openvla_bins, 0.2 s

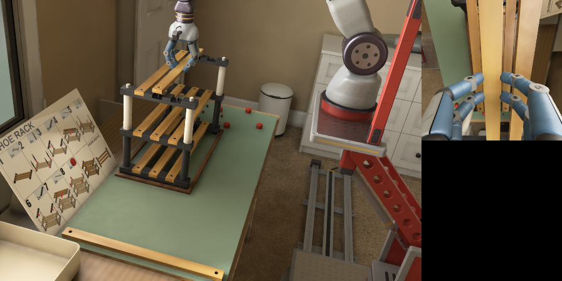R -98 -251 1467, -10 87 49, -96 -20 17, 24, tips 19 -19 146, 18 21 146, -18 21 146, -18 -19 146. Base. Camera 855, 11 -87 -49

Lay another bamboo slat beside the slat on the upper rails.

128 131 129 129 127 129 19 128 128 128 128 128 128 128 128 128 128 128 128 128 128 128
